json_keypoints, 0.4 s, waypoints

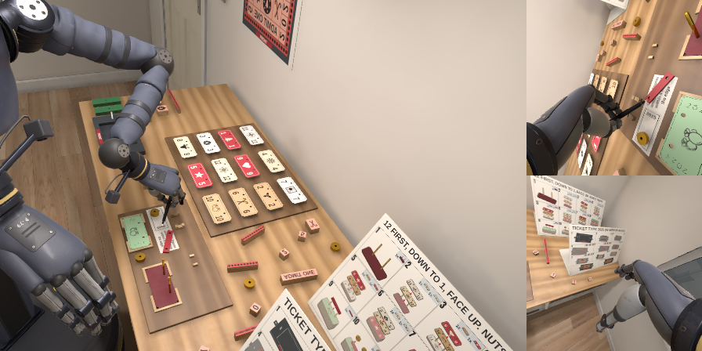R 572 -214 407, 0 0 -100, 100 0 0, 96, tips 15 -12 123, 21 106 124, 4 106 125, -13 107 122, -28 104 102. L 385 271 78, -11 35 -93, -96 -29 0, 5, tips 15 -37 124, 24 -57 126, 6 -57 126, -9 -40 59, -20 -38 57. Base. Camera 880 -425 882, -24 73 -64, 92 39 10
{"right": {"points": [571.7, -214.2, 527.1, 513.6, -214.2, 407.1, 629.6, -214.2, 407.1], "thumb": [14.9, -12.0, 123.1], "index": [21.1, 105.6, 124.2], "middle": [3.9, 106.3, 125.3], "ring": [-12.5, 106.7, 121.6], "little": [-28.1, 104.4, 102.2]}, "left": {"points": [397.6, 228.9, 189.8, 373.0, 267.0, 78.0, 396.6, 274.2, 78.0], "thumb": [14.8, -37.2, 124.2], "index": [24.4, -56.6, 125.8], "middle": [6.0, -57.2, 125.5], "ring": [-9.5, -40.0, 58.8], "little": [-20.2, -38.0, 56.6]}, "base": [0.0, 0.0, 0.000]}

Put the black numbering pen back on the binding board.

{"right": {"points": [571.7, -214.2, 527.2, 513.6, -214.2, 407.2, 629.6, -214.2, 407.2]}, "left": {"points": [407.6, 248.7, 186.9, 386.1, 265.2, 69.5, 403.2, 275.6, 69.6], "thumb": [17.3, -57.0, 116.4], "index": [22.1, -46.8, 122.1], "middle": [5.4, -46.4, 120.3], "ring": [-9.6, -40.1, 58.7], "little": [-19.5, -38.0, 57.1]}}
